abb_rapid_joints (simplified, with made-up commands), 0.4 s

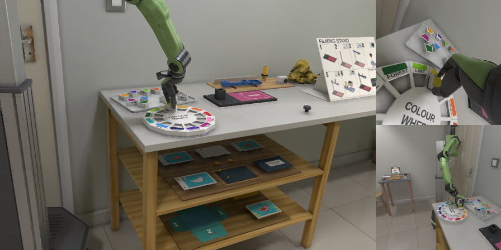R joints -54 58 58 36 36, 104 -594 50, 6 -18 -98, 94 33 0, 18, tips 14 23 124, 15 67 125, 6 45 63, -10 43 56. Torso joints 847. Base. Camera -1179 -488 488, 92 -13 -38, -12 -99 6
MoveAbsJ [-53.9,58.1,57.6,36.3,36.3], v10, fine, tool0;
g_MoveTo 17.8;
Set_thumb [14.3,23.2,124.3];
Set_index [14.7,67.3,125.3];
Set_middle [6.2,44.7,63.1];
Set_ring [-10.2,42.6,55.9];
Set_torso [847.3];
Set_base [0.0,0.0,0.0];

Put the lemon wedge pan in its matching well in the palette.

MoveAbsJ [-51.7,55.7,56.8,34.7,32.7], v30, fine, tool0;
g_MoveTo 3.8;
Set_thumb [14.0,24.7,123.8];
Set_index [14.7,65.9,124.8];
Set_middle [6.2,44.7,63.0];
Set_ring [-10.2,42.7,55.8];
